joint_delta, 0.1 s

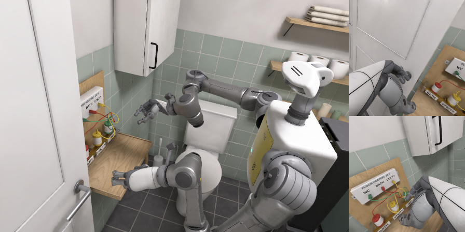R joints 80 41 -76 132 28 -110 171, 628 -27 263, 65 45 -62, 56 -83 0, 26, tips 14 22 134, 16 80 135, 7 47 80, -11 44 71. L joints 19 8 -10 144 -7 -101 83, 565 221 201, 62 -53 -57, -65 -76 0, 58, tips 13 -14 134, 26 -88 135, 7 -88 135, -11 -44 71. Torso joints 735. Base. Camera 340 728 790, 15 -84 -53, -96 -25 13

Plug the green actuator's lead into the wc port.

done
